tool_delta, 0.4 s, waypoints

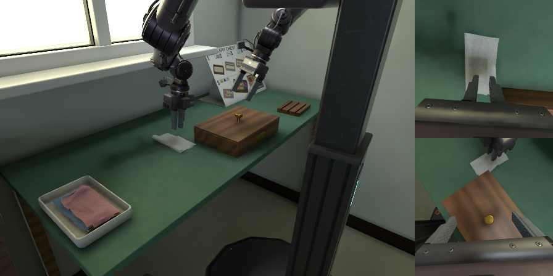R 123 298 963, -44 88 -15, -32 0 95, 110. L -114 415 928, -10 99 -10, 69 14 71, 20. Base. Camera 482, 0 45 89, 100 0 0

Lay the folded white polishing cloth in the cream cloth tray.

R500500500 L500501499500500500500 B500500500
